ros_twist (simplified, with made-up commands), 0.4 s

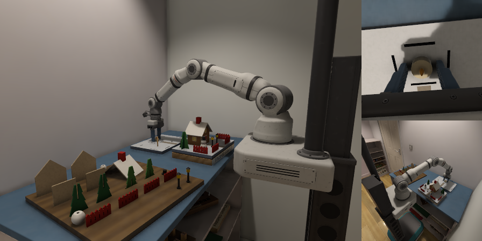R 738 -185 33, 0 0 -100, -4 -100 0, 50. Base. Camera -17 958 387, 45 -88 -17, -89 -45 0

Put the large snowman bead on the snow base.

twist: {linear: {x: -0.007, y: 0.022, z: 0.081}, angular: {x: 0.00, y: 0.00, z: 0.00}}
gripper: {position: 0.050}
cmd_vel: {linear: {x: 0.000, y: 0.000}, angular: {z: 0.000}}
